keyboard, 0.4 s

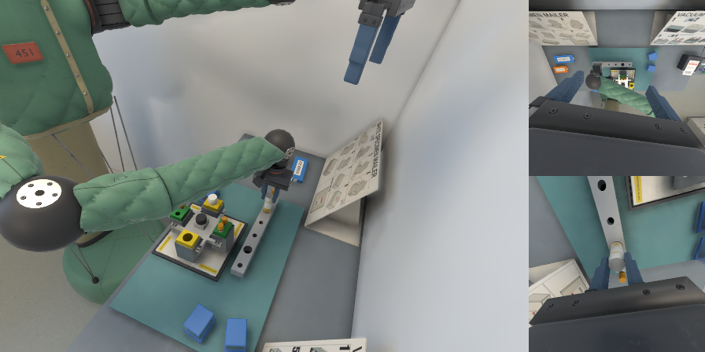R 84 627 572, 0 100 0, -94 0 35, 27. L 173 132 412, 0 100 0, -56 0 -83, 110. Base. Camera 740, 7 68 73, 99 -11 0

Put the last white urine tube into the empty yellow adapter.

R> a32 r84 s24 x3
